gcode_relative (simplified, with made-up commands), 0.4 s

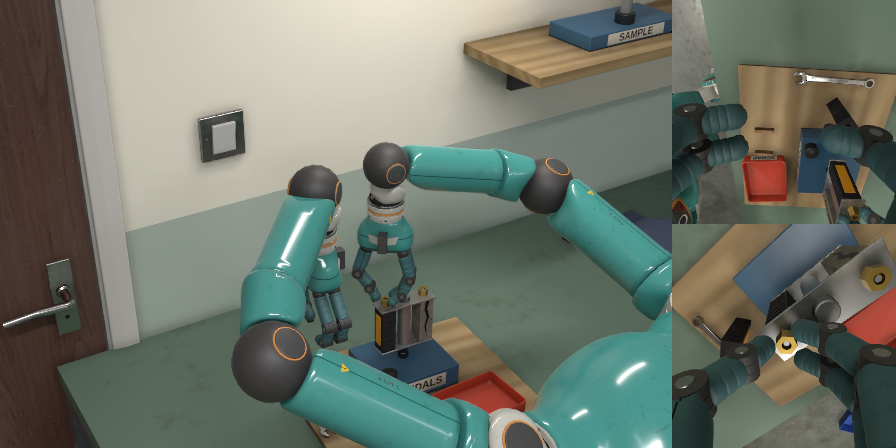R 493 38 1063, -1 1 -100, -77 -64 0, 11, tips 0 -15 146, 12 13 147, -12 14 147. L 431 231 1110, 0 0 -100, 97 -26 0, 45, tips 0 32 129, 12 -30 131, -12 -30 131. Base. Camera -500 986 1962, 67 -57 -49, -65 -76 -1

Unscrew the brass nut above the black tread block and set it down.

T1 G91 G1 X0.3 Y-2.2 Z0.3 A-0.6 B0.0 C-51.3 S18.0
T1 M100 (index) 0.0 0.9 -0.1
T1 M100 (middle) 0.0 -1.0 0.0
T2 G91 G1 X0.0 Y0.0 Z0.0 A0.0 B0.0 C0.0 S45.0
